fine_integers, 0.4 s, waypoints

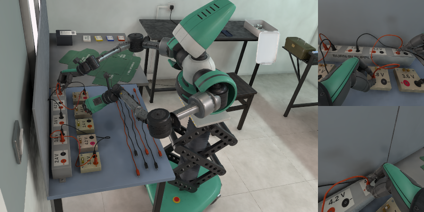R 713 -224 94, 47 39 -79, 65 -76 2, 0, tips 15 36 124, 16 56 125, 7 45 64, -10 43 56, -22 41 51. L 587 -91 56, 21 -57 -79, -94 -35 0, 0, tips 16 -37 124, 16 -57 125, 6 -45 64, -10 -42 57, -22 -42 52. Base. Camera 677 1140 972, -29 -76 -58, -95 28 12
71278,-22350,9421,-26163,-9792,-8992,0,1477,3591,12372,1627,5590,12525,659,4470,6362,-1021,4259,5623,-2190,4134,5107,58720,-9133,5562,21900,-15265,7488,0,1567,-3685,12355,1627,-5692,12514,624,-4521,6381,-1044,-4238,5670,-2202,-4177,5153,0,0,0

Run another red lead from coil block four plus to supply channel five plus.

71303,-22402,7677,-26189,-9779,-8917,0,1977,7191,10572,2386,2100,10435,658,4469,6273,-1032,4276,5576,-2165,4132,5072,58811,-9094,3814,21913,-15265,7442,59,1970,-6962,10672,2327,-2292,10514,596,-4536,6351,-1050,-4344,5615,-2168,-4195,5126,-2,-6,-2
